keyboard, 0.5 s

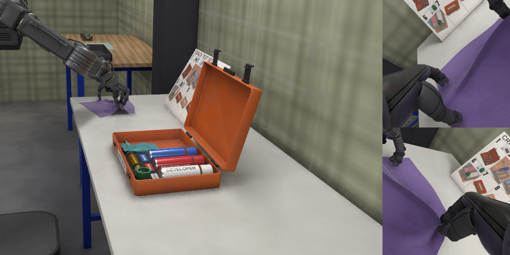R -280 567 1940, 2 100 1, 83 -2 56, 0, tips 12 27 104, 19 36 103, 5 38 105, -9 36 47, -18 35 42. L -365 585 2101, 2 100 0, -96 2 -30, 62, tips 12 -2 104, 20 -77 105, 6 -77 105, -8 -34 56, -18 -33 50. Base. Camera 607, 2 32 95, 100 -5 0

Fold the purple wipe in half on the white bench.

L> f8
